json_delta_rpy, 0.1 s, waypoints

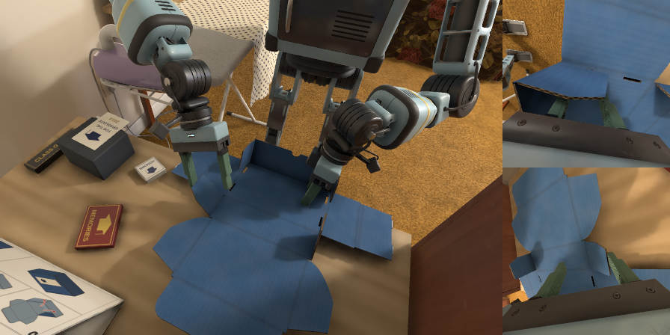R 539 -133 91, 43 35 -83, 1 -92 -39, 76. L 435 77 16, 23 -19 -96, 97 -9 24, 50. Base. Camera 838 43 565, -60 -17 -78, -33 94 4

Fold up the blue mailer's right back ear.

{"right": {"position": {"x": -1.9, "y": 29.4, "z": 11.1}, "rotation": {"roll": 0.3, "pitch": 0.2, "yaw": 0.2}}, "left": {"position": {"x": 2.0, "y": 0.1, "z": -10.8}, "rotation": {"roll": 0.3, "pitch": 0.8, "yaw": -0.3}}, "base": {"forward": 0.1, "left": -0.2, "turn_left": 0.0}}
